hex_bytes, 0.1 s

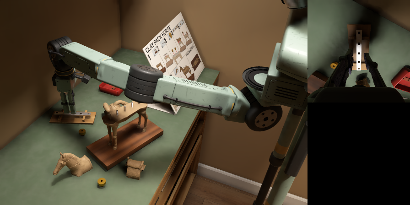R -300 729 935, 0 100 0, 2 0 100, 30. Base. Camera 792, 1 60 80, 100 -2 0

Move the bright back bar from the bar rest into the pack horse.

7FA80884E800800800C56800800800
